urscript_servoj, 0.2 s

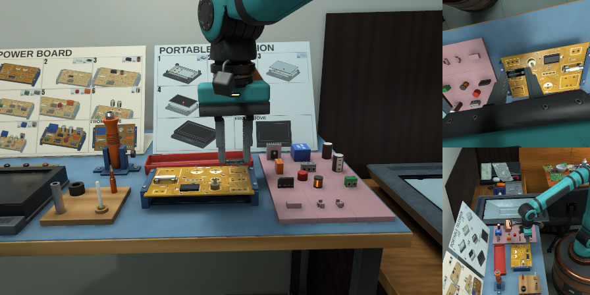R joints -22 -3 109 0 73 27, 580 208 87, 0 0 -100, 8 100 0, 31. Camera 59 294 283, 94 -12 -33, -13 -99 -2
servoj([-0.3820, -0.0438, 1.9052, -0.0047, 1.2790, 0.4676])
rq_move(184)

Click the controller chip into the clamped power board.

servoj([-0.4628, 0.0174, 1.8619, 0.0039, 1.2592, 0.5801])
rq_move(212)
